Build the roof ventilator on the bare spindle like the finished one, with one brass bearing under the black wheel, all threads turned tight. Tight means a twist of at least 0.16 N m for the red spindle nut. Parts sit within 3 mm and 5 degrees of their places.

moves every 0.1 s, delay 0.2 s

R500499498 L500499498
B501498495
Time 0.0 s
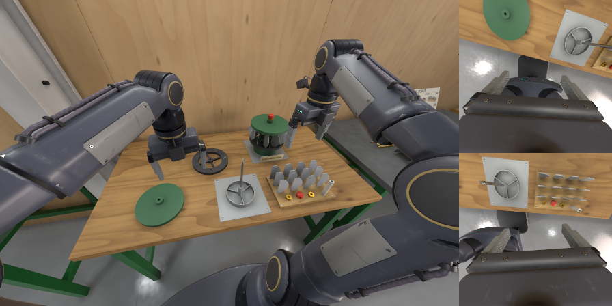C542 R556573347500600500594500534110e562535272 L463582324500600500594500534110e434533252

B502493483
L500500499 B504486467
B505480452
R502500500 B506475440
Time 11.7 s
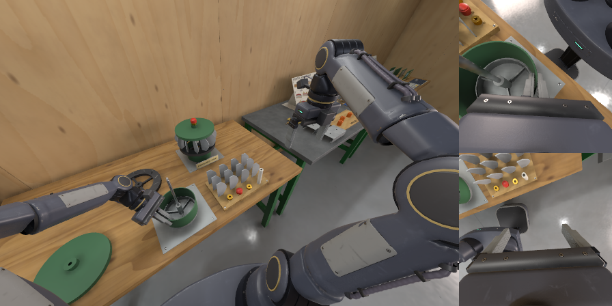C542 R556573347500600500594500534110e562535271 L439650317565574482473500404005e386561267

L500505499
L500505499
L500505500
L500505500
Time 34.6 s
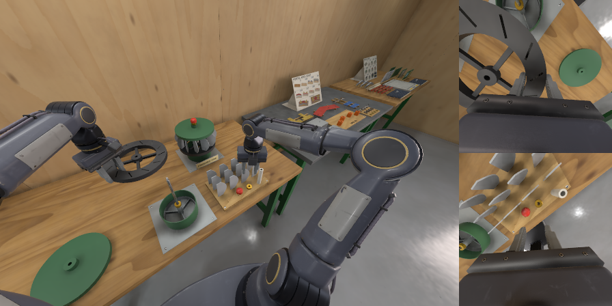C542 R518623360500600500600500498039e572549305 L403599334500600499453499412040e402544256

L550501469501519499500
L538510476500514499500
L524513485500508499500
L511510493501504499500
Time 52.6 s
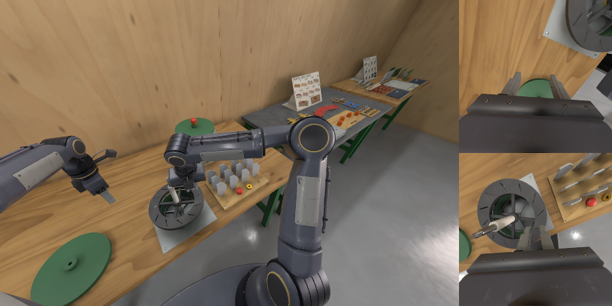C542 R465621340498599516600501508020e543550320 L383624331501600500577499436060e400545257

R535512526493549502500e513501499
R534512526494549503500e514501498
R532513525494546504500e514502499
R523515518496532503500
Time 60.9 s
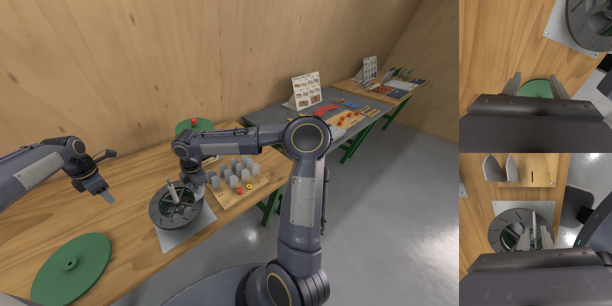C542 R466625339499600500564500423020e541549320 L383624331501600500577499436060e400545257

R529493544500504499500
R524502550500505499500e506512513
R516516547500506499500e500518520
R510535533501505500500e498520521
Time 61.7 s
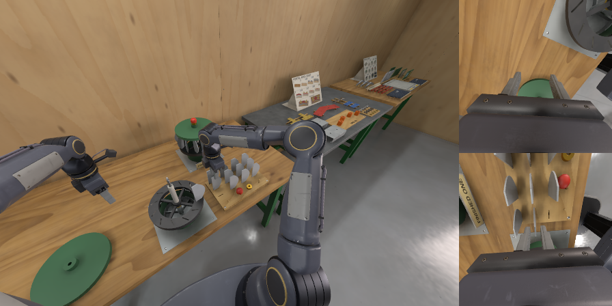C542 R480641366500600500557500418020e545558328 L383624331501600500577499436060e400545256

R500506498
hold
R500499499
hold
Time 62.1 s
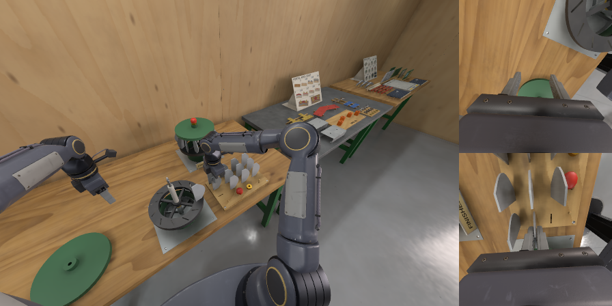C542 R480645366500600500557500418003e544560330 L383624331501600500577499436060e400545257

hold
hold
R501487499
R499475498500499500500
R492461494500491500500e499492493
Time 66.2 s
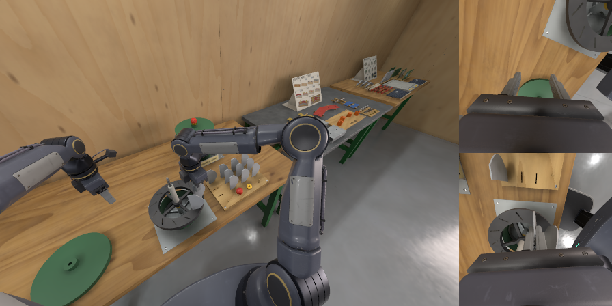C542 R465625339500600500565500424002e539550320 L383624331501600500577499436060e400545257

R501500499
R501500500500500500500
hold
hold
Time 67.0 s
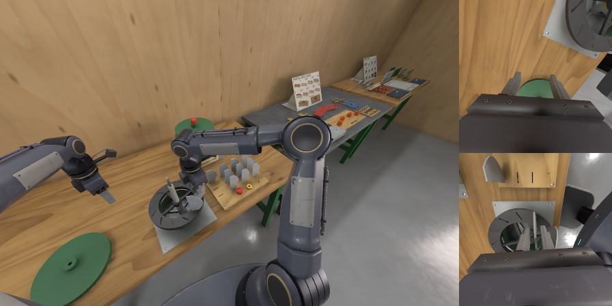C542 R466625340500600500564500423020e540549319 L383624331501600500577499436060e400545257

R530491543
R517487553500503500500e502512514
R500488555500504500500e486519524
R492504552500505499500e478524528
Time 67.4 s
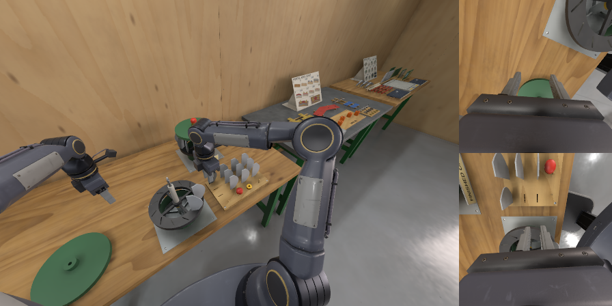C542 R476622356499600500562500422020e545551321 L383624331501600500577499436060e400545257

R492524542500505499500e479525526
R494543526501504500500e486524522
R497553513e493521518
R499548503e497517513
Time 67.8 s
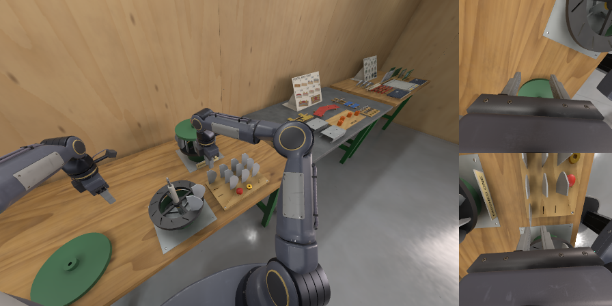C542 R474630374500600499557499418020e538561331 L383624331501600500577499436060e400545256

R500534500501500500480
R500518498
hold
hold
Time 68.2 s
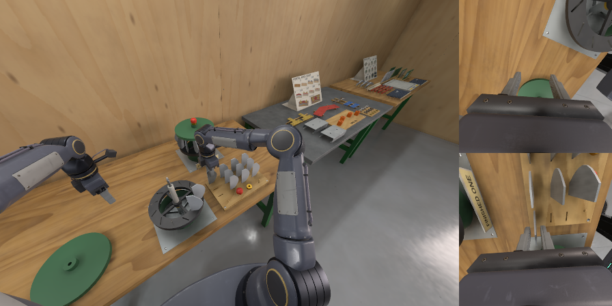C542 R473645375500600500556500417020e537565335 L383624331501600500577499436060e400545256

hold
hold
hold
hold
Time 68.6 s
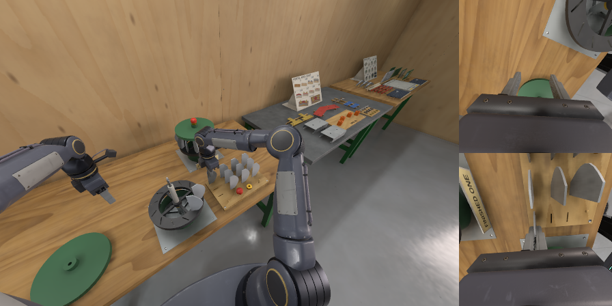C542 R473645375500600500556500417002e537565335 L383624331501600500577499436060e400545256

R501488499
R500476498500498500500
R496462491500488500500
R491455484500477500500
R487454475500467500500e499490492
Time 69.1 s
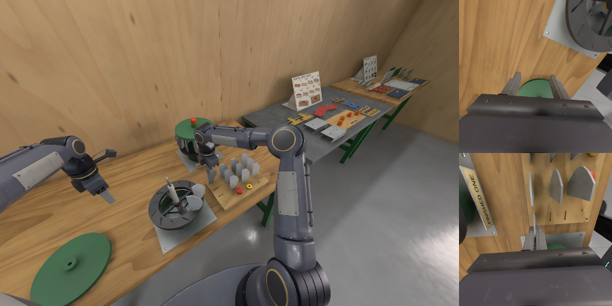C542 R472637374500600500562500421002e537562332 L383624331501600500577499436060e400545256

R483457468499462500500
R482471461499469499500
R482484456500481500500
R486495460500491500500
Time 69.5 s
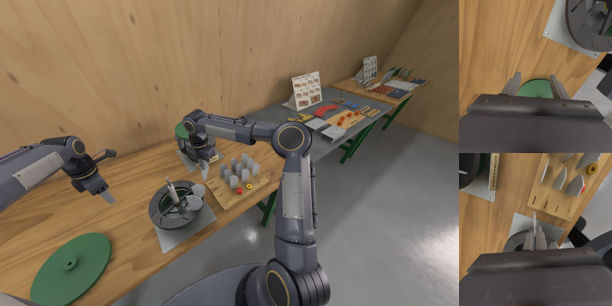C542 R466620362500600500591500458002e537557328 L383624331501600500577499436060e400545257

R491499471
R496501485
hold
R501500499
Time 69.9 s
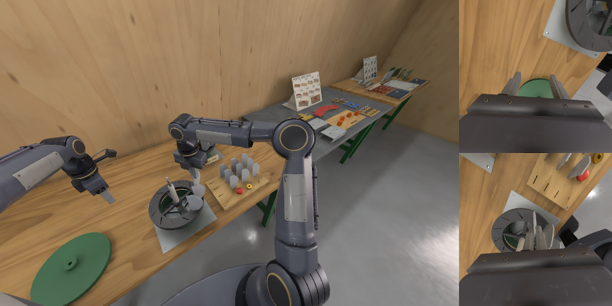C542 R461619350500600500594500465002e535554325 L383624331501600500577499436060e400545257

hold
hold
R501504500
R501509501501499501500
R500508501
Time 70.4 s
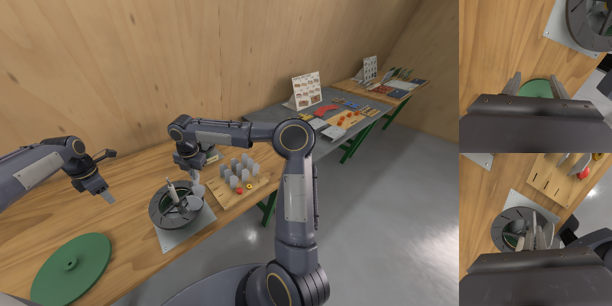C542 R461620350500600500594500465002e535554325 L383624331501600500577499436060e400545257

R498503500
R497501499
R498501499
R500503499
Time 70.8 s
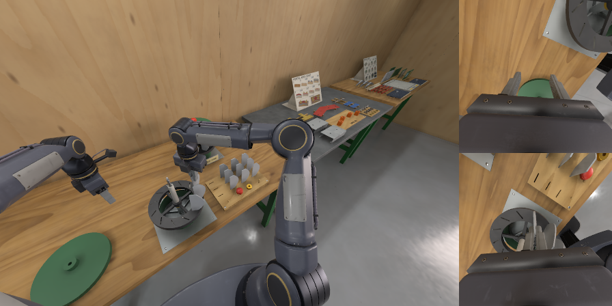C542 R460622350500600501594501466002e535555326 L383624331501600500577499436060e400545257

R502504499e501504504
R503505499
R502506499
hold
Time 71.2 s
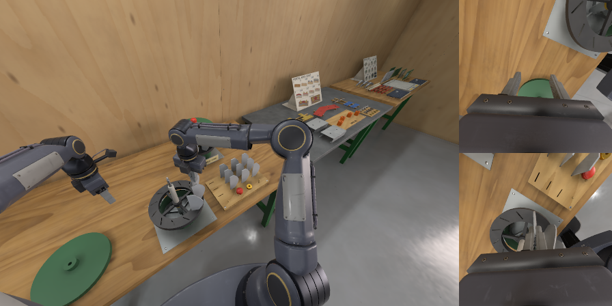C542 R460624350499600501594501466002e535556327 L383624331501600500577499436060e400545257

hold
hold
hold
hold
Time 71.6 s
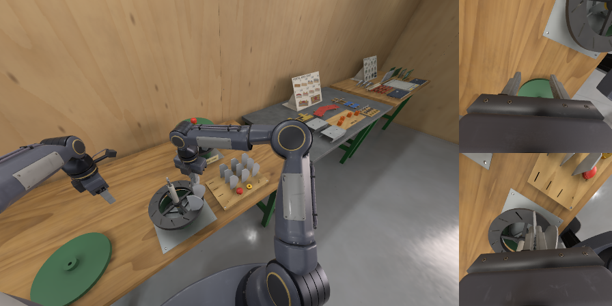C542 R460625350499600501594501466002e535556327 L383624331501600500577499436060e400545257

R504500496500505500500
R506500492500510500500
R508500487500517500500
R508499483500522500500
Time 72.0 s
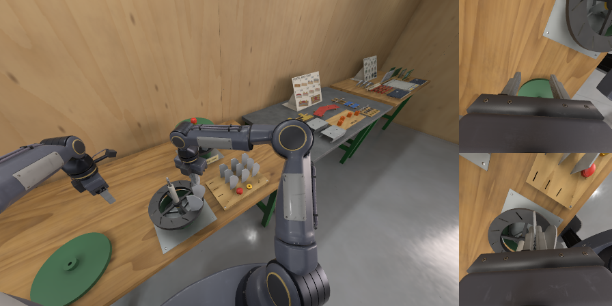C542 R462625349499600501591501460002e536555326 L383624331501600500577499436060e400545257

R508499481500525499500
R506499481500524500500e504491490
R505499483500520500500
R503500488500514500518
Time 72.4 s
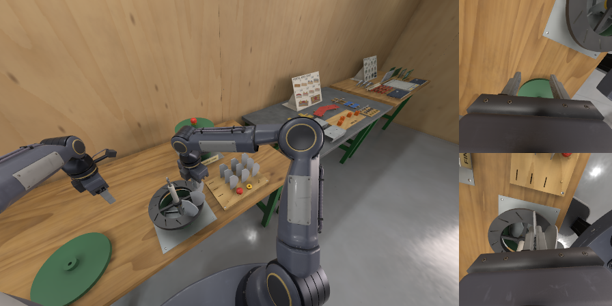C542 R464625342500600501573501432002e538550321 L383624331501600500577499436060e400545257

R502500493500507500500
R501499497500502500500
R501499499
hold
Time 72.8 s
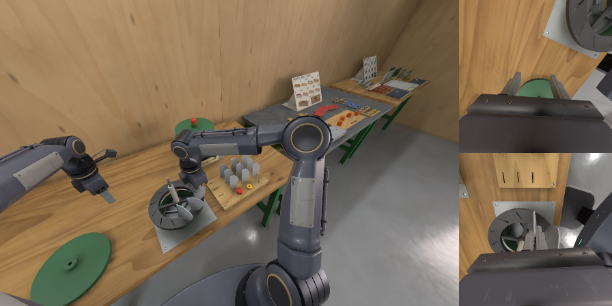C542 R465625338500600501564501423006e539549319 L383624331501600500577499436060e400545257

hold
hold
hold
hold
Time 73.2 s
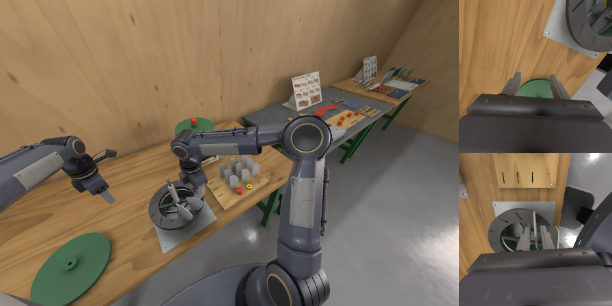C542 R465625338500600501564501423020e539549319 L383624331501600500577499436060e400545257

hold
R511497508
R522497517
R534503527500503500500
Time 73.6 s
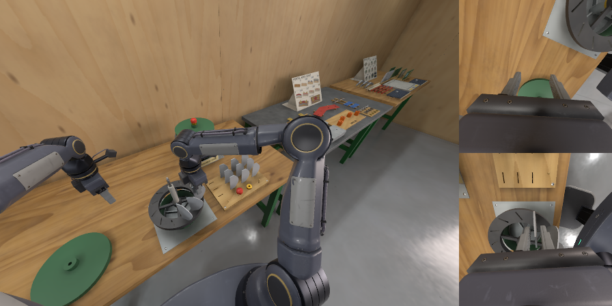C542 R466625340500600501564501423020e540549319 L383624331501600500577499436060e400545257

R541511533500505500500e524504501
R543522535499506500500
R543530534499505500500
R542533531500504500500
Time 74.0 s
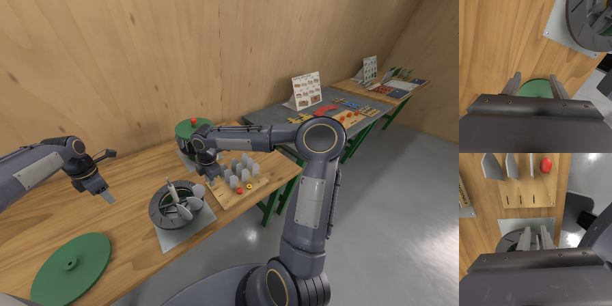C542 R481629352500600500559500420020e549550319 L383624331501600500577499436060e400545257

R541532528
R534526522
R525519516500500500480e511510507
R513510508
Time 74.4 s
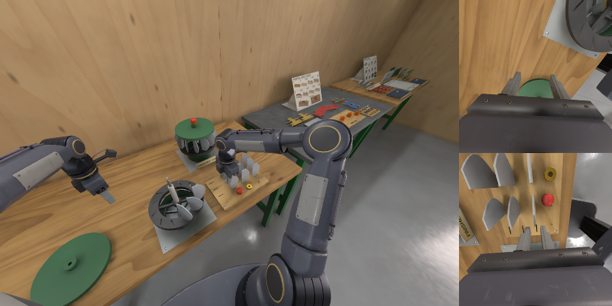C542 R498643364500600500557500417020e555553321 L383624331501600500577499436060e400545257

hold
hold
hold
hold
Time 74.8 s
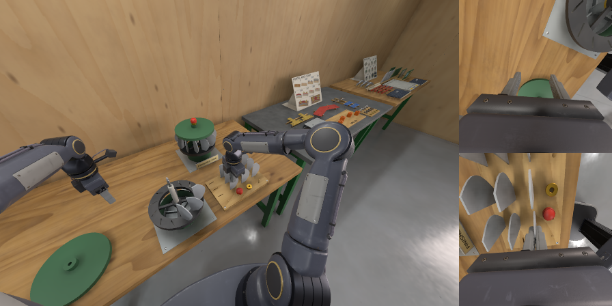C542 R501645366500600500557500417002e557555322 L383624331501600500577499436060e400545257

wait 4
R500498499
hold
hold
hold
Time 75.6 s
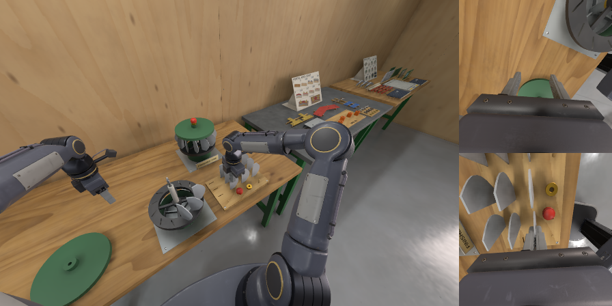C542 R501645366500600500556500417002e557555322 L383624331501600500577499436060e400545257

R499484499
R495469498500498500500
R477461493501489500500
R457463488500479500500
R444466486500473500500e472506515
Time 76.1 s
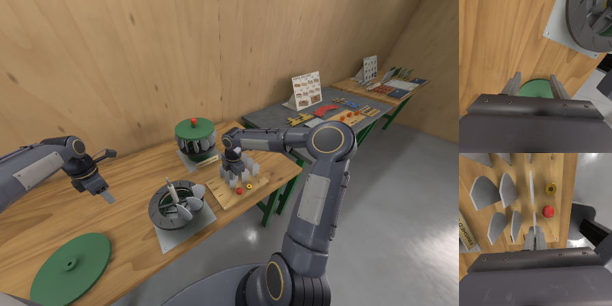C542 R499637366500600500559500419002e556552319 L383624331501600500577499436060e400545257

R440470484500471500500e467509518
R441473482500472500500e462509516
R444476478500474500500e460507511
R460487473500484500500e472503504
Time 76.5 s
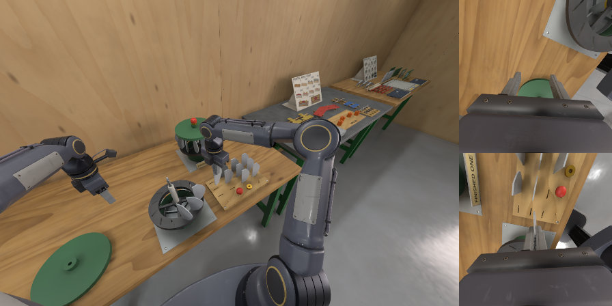C542 R476624360500600500585500447002e543555325 L383624331501600500577499436060e400545257

R477497470500493500500e486499499
R491501480
R498500492
R501500499
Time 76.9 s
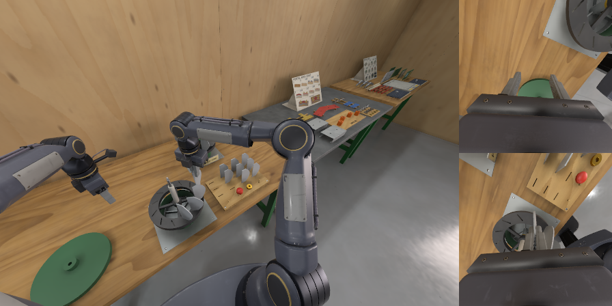C542 R461619350501600500594499465002e535555326 L383624331501600500577499436060e400545257

hold
hold
hold
hold
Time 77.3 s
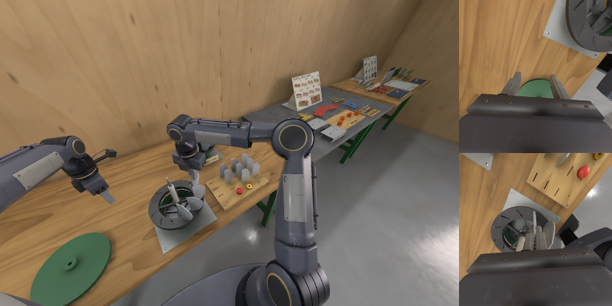C542 R461619349501600500594499465002e535555326 L383624331501600500577499436060e400545257

R502500500
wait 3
R501504499500499501500
R501508500501498502500
R500508500501499502500
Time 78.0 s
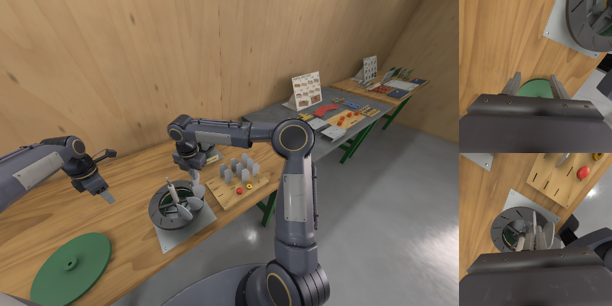C542 R461620350500600500594500465002e535555326 L383624331501600500577499436060e400545257

R499503499500500501500
R498501499
R498501499
R500503499
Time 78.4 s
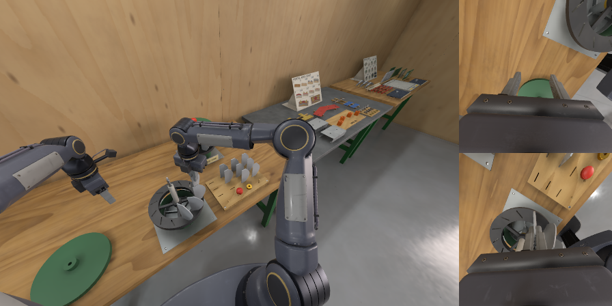C542 R461622350499600500594501466002e536555326 L383624331501600500577499436060e400545257

R501504499
R502505499
R502506499
R502504499
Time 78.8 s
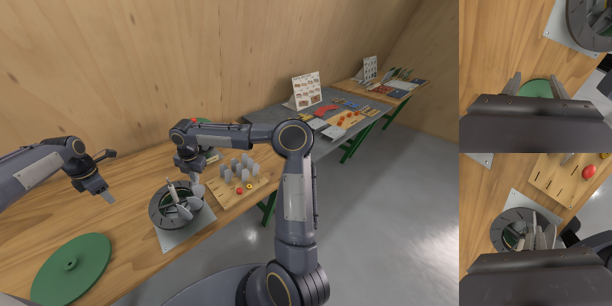C542 R460624350499600500594502466002e536556326 L383624331501600500577499436060e400545257

hold
hold
hold
hold
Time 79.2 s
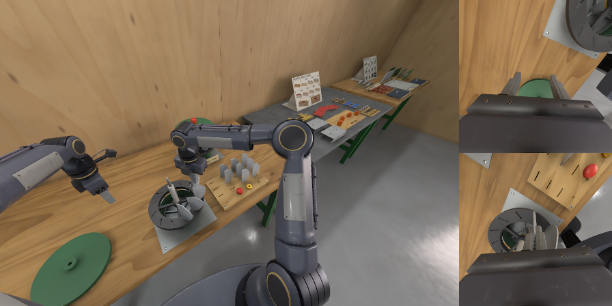C542 R461625350498600500594501466002e536556327 L383624331501600500577499436060e400545257

R503500496500505500500
R505500492500510500500
R508499487500517500500
R509499483500522500500
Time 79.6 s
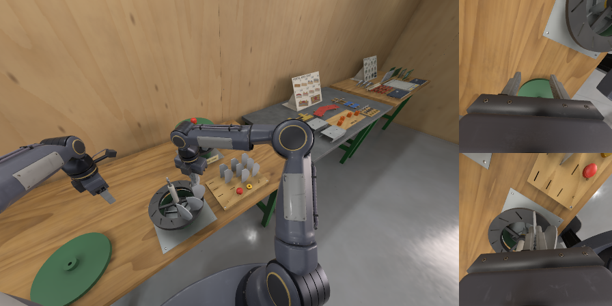C542 R461625349498600500592501462002e537555326 L383624331501600500577499436060e400545257

R508499480500525500500e506489488
R506499480500524500500e505491489
R504499484500519500500e503493491
R503499488500514500518e501495494
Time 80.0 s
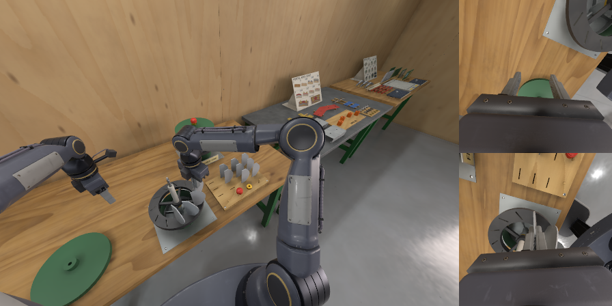C542 R464625342499600501576502435002e539550320 L383624331501600500577499436060e400545257

R502499493500508500500
R501500497
hold
hold
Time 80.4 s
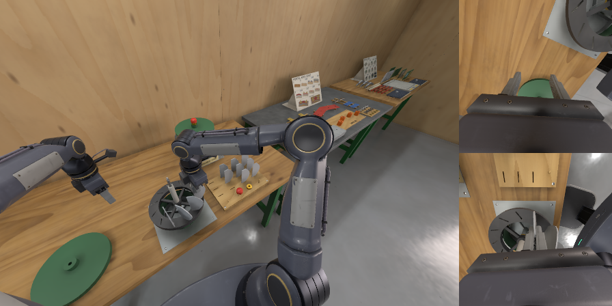C542 R465625338499600501563502423010e540548319 L383624331501600500577499436060e400545257

hold
hold
hold
R512497508
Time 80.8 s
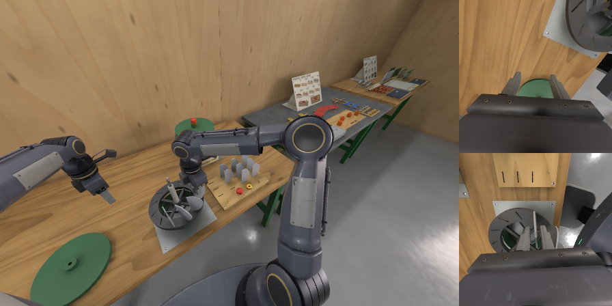C542 R465625338499600501564502423020e540549319 L383624331501600500577499436060e400545257

R523496519
R531504533500502500500
R531515543500503500500
R528525549499505499500
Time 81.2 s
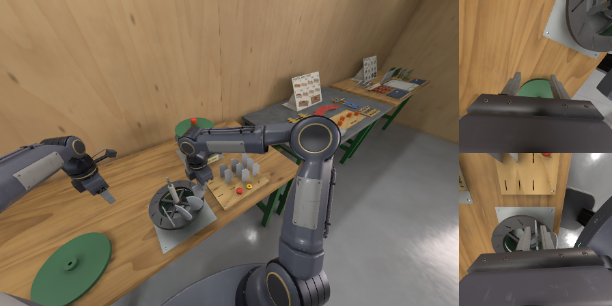C542 R472625346499600501563502422020e544548318 L383624331501600500577499436060e400545257

R525531550499505499500e503522524
R528533547500504499500e506523523
R533531541501503499500e510519517
R532523530501502500500
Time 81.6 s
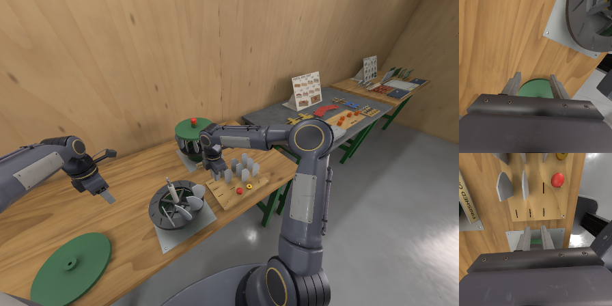C542 R484638366500600499558500419020e547556326 L383624331501600500577499436060e400545257

R526515520501501500480
R515507510
R506502503
hold
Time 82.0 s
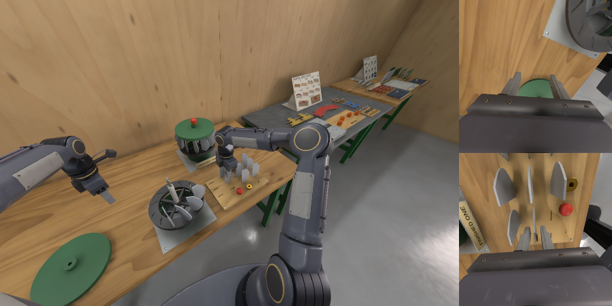C542 R494645376500600500556500417020e551560328 L383624331501600500577499436060e400545256

hold
hold
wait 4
R499499499
hold
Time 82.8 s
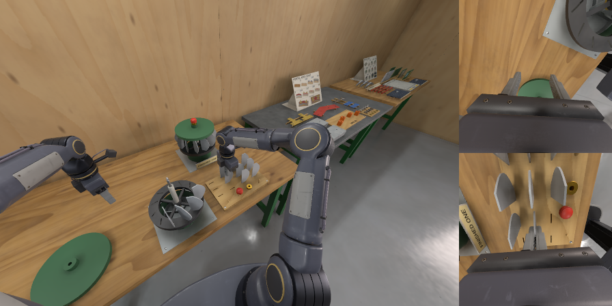C542 R494645376500600500556500417002e551560328 L383624331501600500577499436060e400545257

hold
hold
R500485498
R496470496500498501500
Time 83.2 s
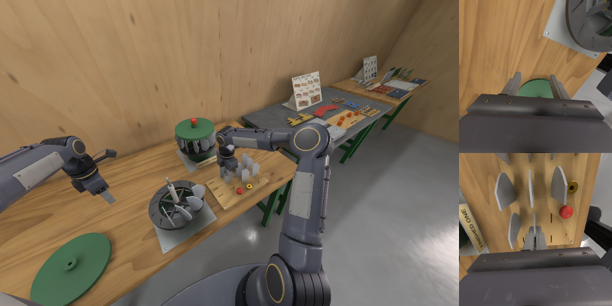C542 R494645376501600501556500417002e551560328 L383624331501600500577499436060e400545257

R481461487500489501500
R465462478500479500500e486495498
R453465471500473499500e479498502
R450468468500471500500e474499503
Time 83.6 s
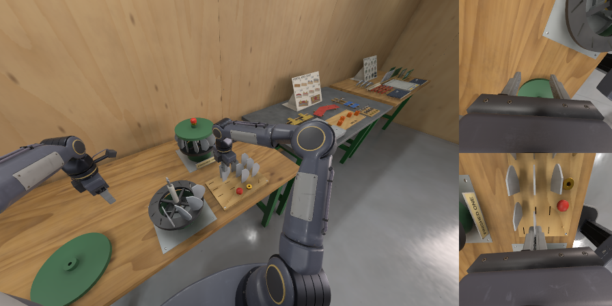C542 R487631371500600501568501427002e549556325 L383624331501600500577499436060e400545257

R450472465499471500500e471499503
R454476464500474500500e472500502
R465487464500483500500
R480498468
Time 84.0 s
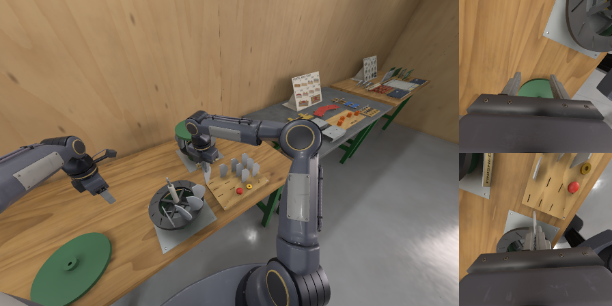C542 R466620358500600500591500460002e538555326 L383624331501600500577499436060e400545257

R493502481
hold
R501499499
hold
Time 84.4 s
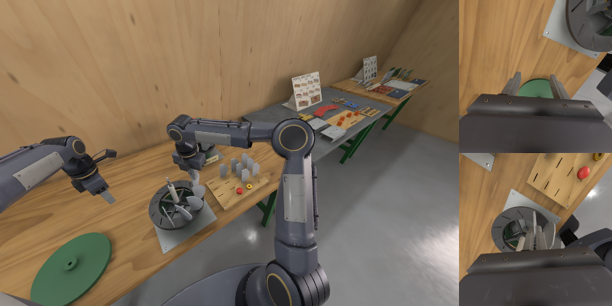C542 R461619349500600500594500465002e535554325 L383624331501600500577499436060e400545257

R501500500
R502504500
R502508501500499501500
R501507501
R499504500
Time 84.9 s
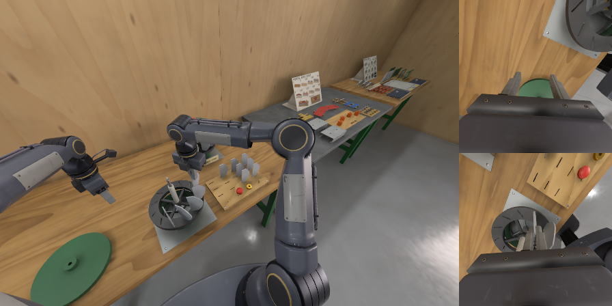C542 R461620350500600500594500465002e535554325 L383624331501600500577499436060e400545257

R497501499
R497501499501500500500
R500502499
R502504499
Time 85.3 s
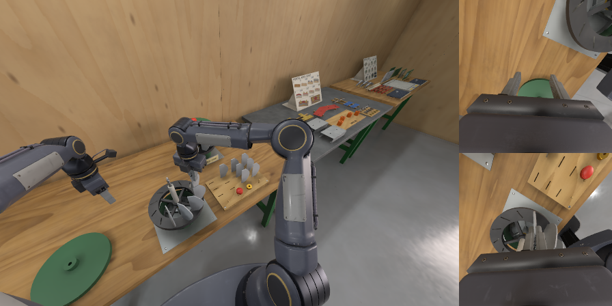C542 R460622350500600500594501466002e535555326 L383624331501600500577499436060e400545257

R502506499
R502506499
R502505499
hold
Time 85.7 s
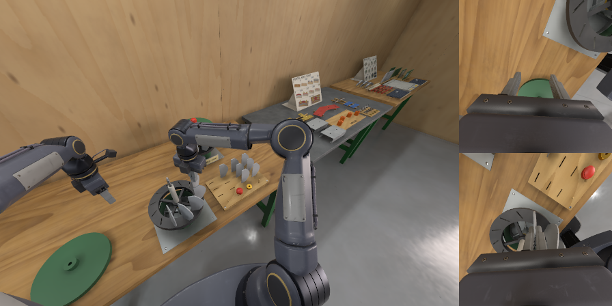C542 R460624350499600501594501466002e535555326 L383624331501600500577499436060e400545257

hold
hold
R501499499
hold
